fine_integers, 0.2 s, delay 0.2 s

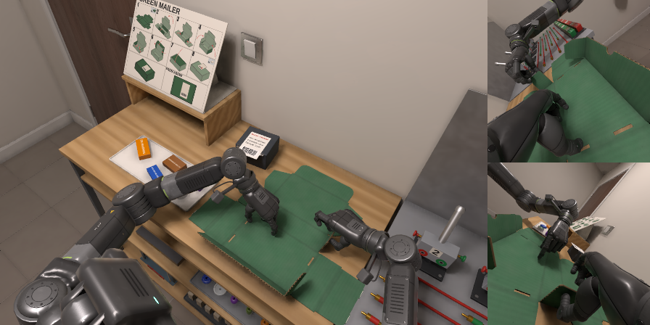R 668 -103 877, 7 50 -86, 12 86 50, 26, tips 16 18 106, 16 75 108, 6 43 74, -10 41 66, -22 39 60. L 599 59 837, 1 0 -100, -8 100 0, 43, tips 16 -8 124, 14 -88 125, 6 -44 73, -10 -41 65, -21 -39 59. Base. Camera 142 -248 1686, 53 44 -73, 63 -77 0
66816,-10275,87703,2100,29907,8059,2584,1622,1817,10643,1628,7478,10755,636,4324,7429,-984,4055,6606,-2157,3905,5969,59879,5889,83657,-1299,31269,10,4312,1619,-785,12403,1439,-8813,12481,650,-4380,7279,-987,-4083,6463,-2138,-3944,5851,0,0,0

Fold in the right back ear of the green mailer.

66865,-6008,87047,2099,29893,8083,2517,1609,1926,10608,1688,7405,10680,604,4332,7473,-986,4059,6613,-2138,3905,5976,59834,6139,81979,-1248,31368,170,4790,1449,-401,12428,1542,-9036,12506,650,-4381,7290,-996,-4080,6394,-2067,-3964,5797,2,12,2
